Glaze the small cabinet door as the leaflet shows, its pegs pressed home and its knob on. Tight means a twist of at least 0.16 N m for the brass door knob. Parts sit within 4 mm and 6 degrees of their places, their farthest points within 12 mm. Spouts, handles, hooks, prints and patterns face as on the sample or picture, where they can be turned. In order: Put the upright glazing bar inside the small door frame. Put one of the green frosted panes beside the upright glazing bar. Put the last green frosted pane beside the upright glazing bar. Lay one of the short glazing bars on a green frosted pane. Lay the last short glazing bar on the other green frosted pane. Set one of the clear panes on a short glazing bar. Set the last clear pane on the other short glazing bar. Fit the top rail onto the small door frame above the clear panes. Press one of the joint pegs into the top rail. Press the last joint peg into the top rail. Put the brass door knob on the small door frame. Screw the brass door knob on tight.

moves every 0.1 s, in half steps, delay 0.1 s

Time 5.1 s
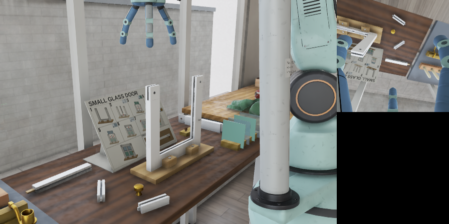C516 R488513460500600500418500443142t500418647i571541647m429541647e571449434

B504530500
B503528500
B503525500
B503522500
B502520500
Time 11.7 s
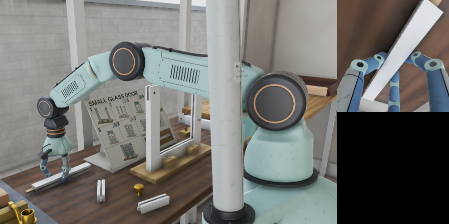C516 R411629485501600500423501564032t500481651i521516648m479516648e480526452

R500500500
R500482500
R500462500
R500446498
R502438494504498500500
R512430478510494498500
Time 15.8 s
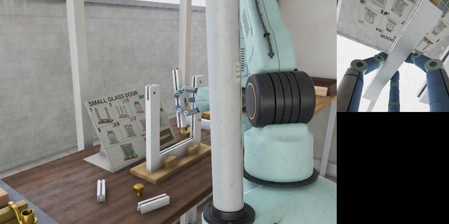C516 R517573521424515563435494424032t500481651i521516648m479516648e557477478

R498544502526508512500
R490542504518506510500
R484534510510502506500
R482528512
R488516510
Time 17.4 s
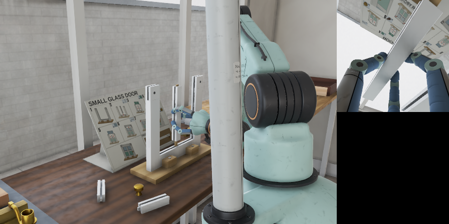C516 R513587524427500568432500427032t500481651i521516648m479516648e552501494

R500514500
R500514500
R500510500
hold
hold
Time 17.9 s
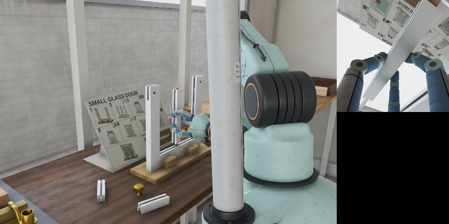C516 R513590524427500568432500427032t500481651i521516648m479516648e552504496

hold
R500510500
R500518500
R500520500
R500518500
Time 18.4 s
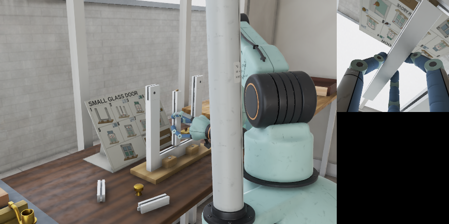C516 R513592524427500568432500427032t500481651i520516648m479516648e552506496

R500512498
R500506498
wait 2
Rt500506498i500497499m501497499
R500502498t500501500i500500501m501500500
R498500498t500498500i502501500m498501500
R498498498t500497499i504501500m496501500
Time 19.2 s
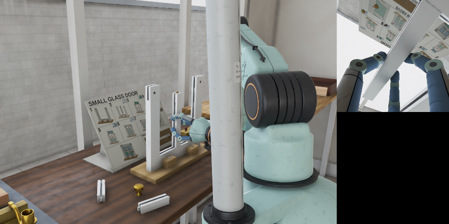C516 R513593523427500568432500427035t500478651i521517648m479518648e551508497

R496498496500500500500t500488497i509503499m491503499
R496498490t500480494i518507498m482507498
R508498480i512504499m488504499
R524498470t500493498i505500499m496500499
R538500464t500501501i498497500m502497500
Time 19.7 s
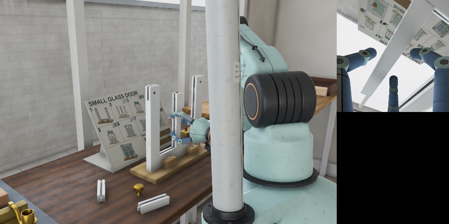C516 R514593520427500568432500427068t500458646i535522647m464522647e551508497

R542500464496502500500t500503501
R540502480484506504500t500503500m502498500
R532500498472508508500
R526500512468510508500
R522498518466512508500
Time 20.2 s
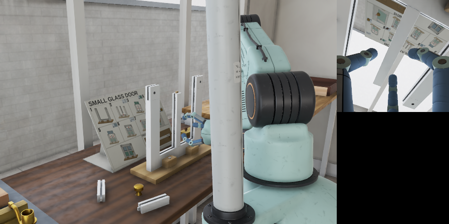C516 R524593515430508571428487431060t500462646i533519647m467519647e561507497

R520498520464512508500
R518498522464512508500
R516498524466514508500
R512498524466514506500
R508498522466514504500
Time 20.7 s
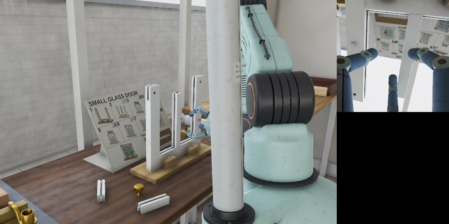C516 R530593522439529574423459451060t500462646i533519647m467519647e562490489

R506496520466516502500
R504494516466518502500
R504492512468520502500
R504492508468520500500
R504490506470522500500
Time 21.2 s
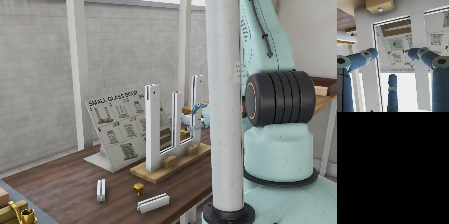C516 R532593525449548571418447477060t500462646i533519647m467519647e557477479

R504486504470526500500
R506486500472526500500
R508484496474526502500
R508484492476528502500
R508484490478530502500
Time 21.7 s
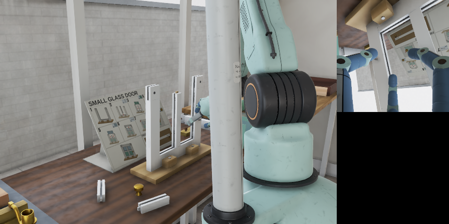C516 R534589525466567566419444515060t500462646i533519647m467519647e552463461

R510484488480530502500
R512484484480532504500
R512484482480532504500
R512484480480532504500
R512486478482532506500
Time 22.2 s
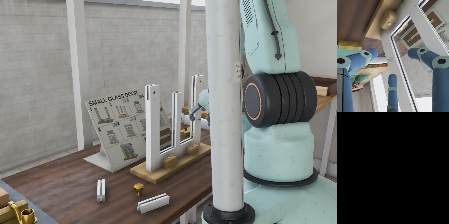C516 R537585521481577561429447546060t500462646i533519647m467519647e551457451

R514486476482532508500
R514486474482532508500
R514484472482532508500
R516482472484532510500
R518482472484532510500
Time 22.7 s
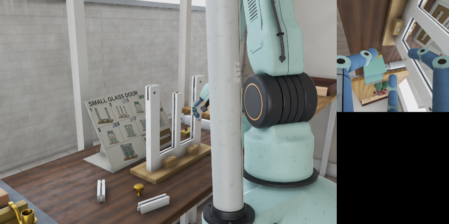C516 R541581513492586551451452573060t500462646i533519647m467519647e551452440

R518484472484532512500
R520484472484532512500
R524484470482532510500
R524484470482530510500
R522484472482530512500
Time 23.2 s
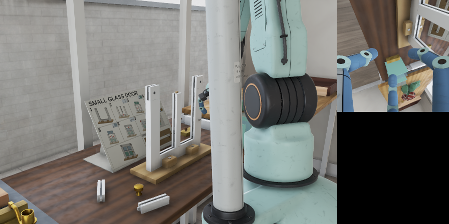C516 R547577505497592539481461590060t500462646i533519647m467519647e554449430

R516486474484526512500
R510488478486520512500
R504494488492512508500
R502498496
hold
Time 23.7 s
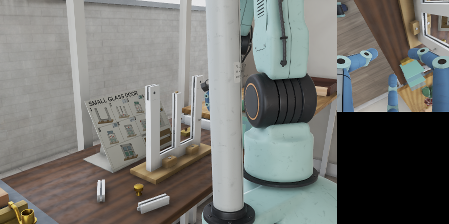C516 R550574499494595530502470596060t500462646i533519647m467519647e555448424

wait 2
B501498500
B502494500
B503490500
B504486500
B506483500
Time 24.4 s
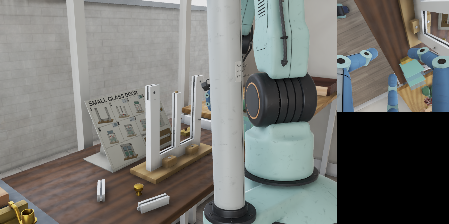C516 R551574501494595530502470596060t500462646i533519647m467519647e557448426

B507480500
B508476500
B509473500
B510471501
B510469501
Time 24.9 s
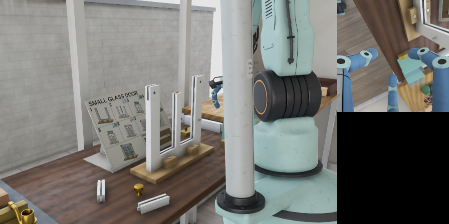C516 R560574512494595529502471596060t500462646i533519647m467519647e566448438

B511466500
B512464500
B512462500
B512462500
B513462500
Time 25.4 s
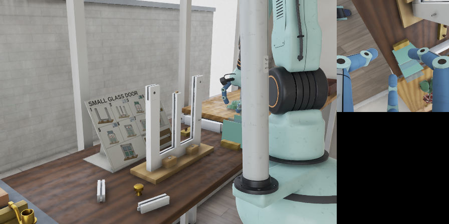C516 R570574527494595529502471596060t500462646i533519647m467519647e576448452

B513462501
B513463501
B512464500
B511465500
B511466500
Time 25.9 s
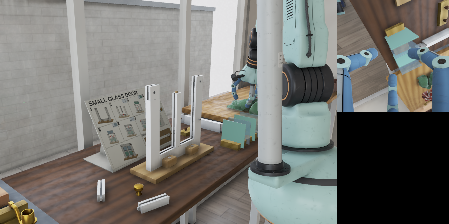C516 R584574546494595529501471596060t500462646i533519647m467519647e591448473

B511467500
B510470500
B509473501
B508477501
B507479500
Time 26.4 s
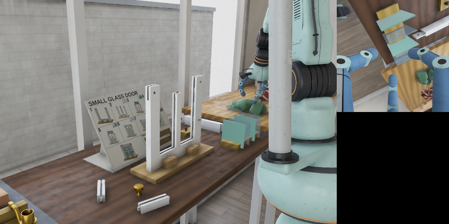C516 R593574559494595529501471596060t500462646i533519647m467519647e599448484

B506482500
B505486500
B503490500
R498500498 B502494500
hold
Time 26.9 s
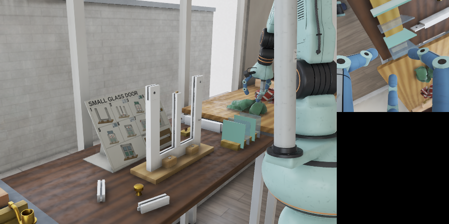C516 R599574567494595529501471596060t500462646i533519647m467519647e605448492

hold
hold
hold
hold
R490508500496510502500t500506500i495496500m506497500
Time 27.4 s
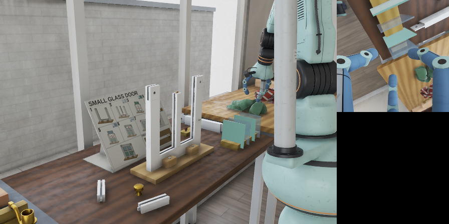C516 R599574567494595529501471596060t500462646i533519647m467519647e605448492

R478518498490520504500t500512500i489493500m511494500
R468524498488526504500t500512500i489494500m511494500
R464526498486530504500t500503499i495497498m505497498
R464528496484532502500t500513495i482490492m518490492
R462528498486532502500t500505499i493496498m507496498
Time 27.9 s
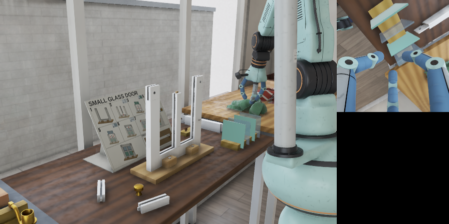C516 R593579567496598522520479596037t500473646i523513647m477513647e603450499

R462528498486532502500t500514495i483490492m517490492
R460528496486534502500t500496503i507504504m493504504
R460528496488534502500
R462528496488534500500
R468532498488530500500
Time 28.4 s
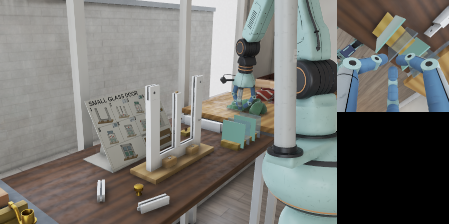C516 R581587565501600508552493585026t500478646i518510646m482510646e596455513

R476538500490524500500
R488544500494516500500
R496544500
R500526500
hold
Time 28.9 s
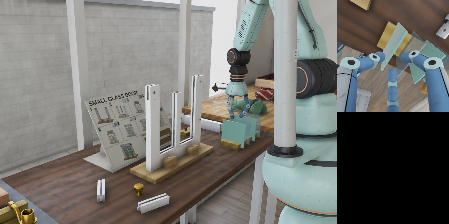C516 R577598565502600501565497576031t500476647i520512646m480512646e591461522

hold
R500516498
R500532500
R500538500500498500500
R500534500
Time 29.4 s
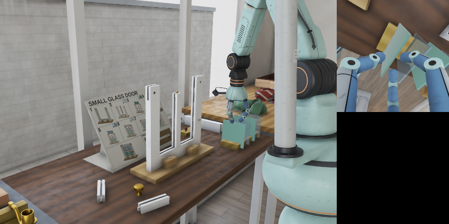C516 R577603565502600502564497576031t500476647i520512646m480512646e589464527

R500520500
hold
hold
Rt500510500i492495500m509495500
Rt500516499i491495501m509495501
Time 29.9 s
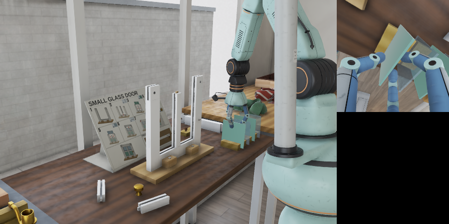C516 R577606565502600502564497577028t500478647i519511647m481511647e588465529

Rt500517498i491495500m509495500
Rt500513497
Rt500511496i496497499m504497499
Rt500515493i494494498m505495498
Rt500518490i492491496m507492496
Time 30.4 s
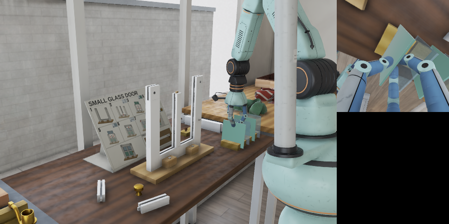C516 R577606565502600502564497577009t500493646i512509648m488509648e588465529

Rt500519488i491488494m508488495
Rt500519487i491485492m509485493
Rt500519485i492483491m510482490
hold
hold
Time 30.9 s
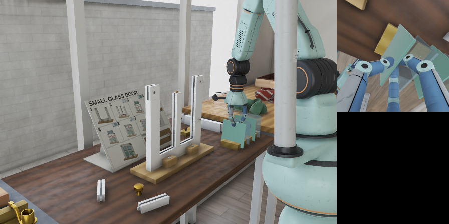C516 R577607565502600502564497577006t500494645i511509647m489508647e588465529

R500480502
R502460502
R502448498500496500500
R500444492500490500500
R494444480500480502500
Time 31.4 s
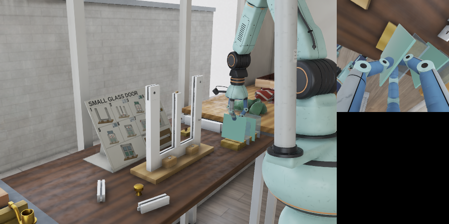C516 R578598565502600502562497578006t500494645i511508647m489508647e591461523

R488448468502470502500
R482448460502466502500
R478446456500464502500
R474446452500464500500
R468446452500464500500
